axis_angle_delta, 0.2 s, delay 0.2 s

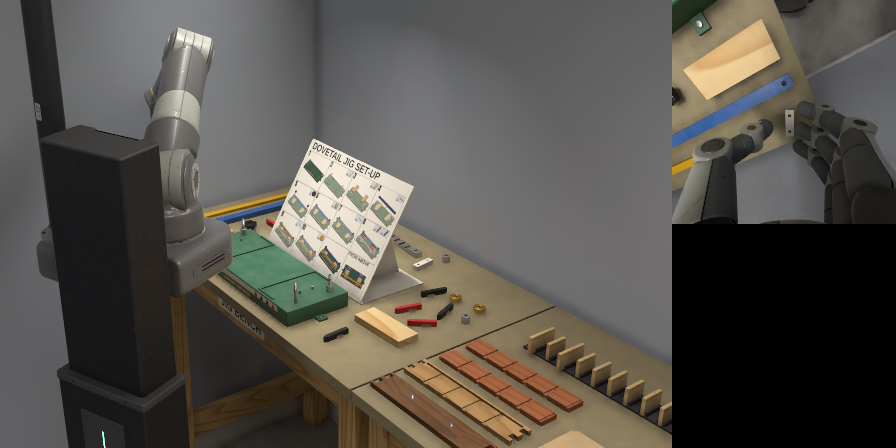R 573 454 90, 0 0 -100, -61 80 0, 29, tips 0 -27 176, 30 25 178, 0 25 178, -30 25 178. Base. Camera -1190 -1150 1053, 78 48 -40, 52 -85 0

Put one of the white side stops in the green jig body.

position: 0.9 1.6 -2.0; rotation: 0.02 -0.07 1.00 2.8; gripper: 2.9; thumb: 0.0 0.0 0.0; index: 0.0 0.0 0.0; middle: 0.0 0.0 0.0; ring: 0.0 0.0 0.0
base: 0.0 0.0 0.0
